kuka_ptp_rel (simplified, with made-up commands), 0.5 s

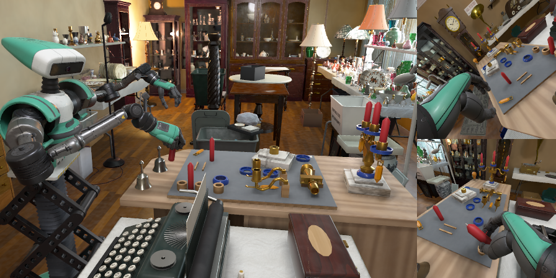R joints 74 68 -55 116 73 -60 67, 535 -179 203, 10 53 -84, 99 -15 2, 18, tips 15 29 124, 23 62 125, 6 62 125, -10 43 56, -22 42 51. L joints 71 74 -40 121 76 -68 25, 499 241 262, 24 -9 -97, -91 33 -26, 41, tips 15 -19 125, 24 -74 126, 6 -75 125, -10 -40 66, -22 -39 60. Torso joints 264. Base. Camera 623 -1315 609, 4 95 -32, 100 -4 0

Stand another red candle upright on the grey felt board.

R: PTP_REL {A1 -7.51, A2 -16.03, A3 -2.13, A4 -11.12, A5 -15.46, A6 16.12, A7 15.21}
R: GRIP(3.4)
L: PTP_REL {A1 -0.09, A2 0.13, A3 0.01, A4 0.10, A5 0.02, A6 0.11, A7 0.03}
L: GRIP(40.8)
